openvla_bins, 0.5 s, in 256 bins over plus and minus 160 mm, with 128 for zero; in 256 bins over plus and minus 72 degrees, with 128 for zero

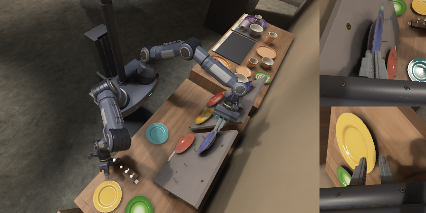R -333 437 983, 2 95 30, -12 -30 95, 22. L 295 116 794, -36 88 29, -87 -44 24, 4. Base. Camera 1147, 6 -50 -86

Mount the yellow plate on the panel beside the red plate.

128 128 128 128 128 128 50 124 134 143 128 128 128 0 128 128 128
